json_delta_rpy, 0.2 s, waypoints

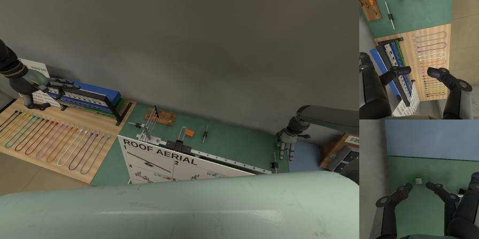R 387 -657 46, -9 -19 -98, -97 22 5, 28, tips 0 -23 145, 23 102 129, 0 22 146, -23 101 131. L 502 480 414, 0 0 -100, -82 57 0, 30, tips 0 25 129, 23 -101 131, 0 -23 131, -23 -103 129. Base. Camera 123 -5 844, 52 -4 -85, -7 -100 0

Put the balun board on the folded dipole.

{"right": {"position": {"x": -0.1, "y": -3.1, "z": -14.1}, "rotation": {"roll": -0.1, "pitch": -0.1, "yaw": 0.5}, "grip": 0.12, "thumb": {"thumb_x": 0.0, "thumb_y": 4.5, "thumb_z": -1.5}, "index": {"index_x": 0.0, "index_y": -2.0, "index_z": 2.0}, "middle": {"middle_x": 0.0, "middle_y": -6.2, "middle_z": -2.0}, "ring": {"ring_x": 0.0, "ring_y": 0.2, "ring_z": -0.2}}, "left": {"position": {"x": 1.2, "y": 0.3, "z": -0.2}, "rotation": {"roll": -0.2, "pitch": 0.0, "yaw": 0.1}, "grip": 0.25, "thumb": {"thumb_x": 0.0, "thumb_y": -0.1, "thumb_z": 0.1}, "index": {"index_x": 0.0, "index_y": -1.9, "index_z": -1.8}, "middle": {"middle_x": 0.0, "middle_y": -0.1, "middle_z": -0.1}, "ring": {"ring_x": 0.0, "ring_y": 0.5, "ring_z": 0.3}}, "base": {"forward": 0.2, "left": -0.5, "turn_left": 0.1}}
